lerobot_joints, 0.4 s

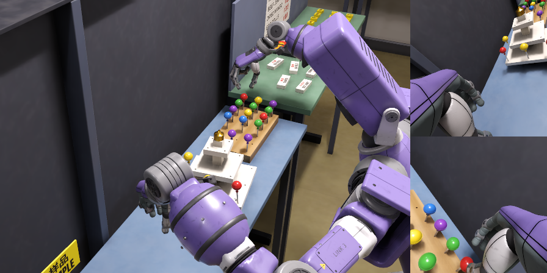R joints 123 63 -74 60 101 -70 -30, 620 -444 133, -1 1 -100, 90 43 -1, 28, tips 15 25 124, 24 69 126, 6 69 125, -10 40 66. L joints 142 81 -83 98 109 -79 -20, 490 360 215, 0 0 -100, -77 64 0, 42, tips 15 -18 124, 24 -75 126, 6 -75 126, -10 -41 66. Torso joints 300. Camera 50 1063 980, 36 -75 -55, -90 -44 2
{"right_j1.pos": 123.4, "right_j2.pos": 63.0, "right_j3.pos": -74.5, "right_j4.pos": 60.5, "right_j5.pos": 100.6, "right_j6.pos": -70.4, "right_j7.pos": -29.9, "right_grip.pos": 30, "right_thumb_x.pos": 15.0, "right_thumb_y.pos": 25.2, "right_thumb_z.pos": 124.2, "right_index_x.pos": 23.7, "right_index_y.pos": 68.5, "right_index_z.pos": 125.6, "right_middle_x.pos": 6.3, "right_middle_y.pos": 68.8, "right_middle_z.pos": 124.9, "right_ring_x.pos": -9.9, "right_ring_y.pos": 40.4, "right_ring_z.pos": 66.1, "left_j1.pos": 141.6, "left_j2.pos": 80.9, "left_j3.pos": -82.7, "left_j4.pos": 98.2, "left_j5.pos": 109.3, "left_j6.pos": -78.7, "left_j7.pos": -19.7, "left_grip.pos": 43, "left_thumb_x.pos": 14.9, "left_thumb_y.pos": -18.3, "left_thumb_z.pos": 124.4, "left_index_x.pos": 23.7, "left_index_y.pos": -75.2, "left_index_z.pos": 125.6, "left_middle_x.pos": 6.0, "left_middle_y.pos": -74.9, "left_middle_z.pos": 125.5, "left_ring_x.pos": -9.9, "left_ring_y.pos": -40.6, "left_ring_z.pos": 65.6, "t1.pos": 300.1}

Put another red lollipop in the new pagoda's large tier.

{"right_j1.pos": 122.5, "right_j2.pos": 63.1, "right_j3.pos": -76.1, "right_j4.pos": 60.0, "right_j5.pos": 101.4, "right_j6.pos": -67.6, "right_j7.pos": -30.9, "right_grip.pos": 30, "right_thumb_x.pos": 15.0, "right_thumb_y.pos": 25.2, "right_thumb_z.pos": 124.3, "right_index_x.pos": 23.7, "right_index_y.pos": 68.5, "right_index_z.pos": 125.6, "right_middle_x.pos": 6.3, "right_middle_y.pos": 68.7, "right_middle_z.pos": 124.9, "right_ring_x.pos": -9.9, "right_ring_y.pos": 40.4, "right_ring_z.pos": 66.5, "left_j1.pos": 141.6, "left_j2.pos": 80.8, "left_j3.pos": -82.7, "left_j4.pos": 98.1, "left_j5.pos": 109.4, "left_j6.pos": -78.8, "left_j7.pos": -19.7, "left_grip.pos": 44, "left_thumb_x.pos": 14.8, "left_thumb_y.pos": -17.9, "left_thumb_z.pos": 124.5, "left_index_x.pos": 23.8, "left_index_y.pos": -75.6, "left_index_z.pos": 125.5, "left_middle_x.pos": 5.9, "left_middle_y.pos": -74.9, "left_middle_z.pos": 125.5, "left_ring_x.pos": -9.9, "left_ring_y.pos": -41.0, "left_ring_z.pos": 65.4, "t1.pos": 299.8}
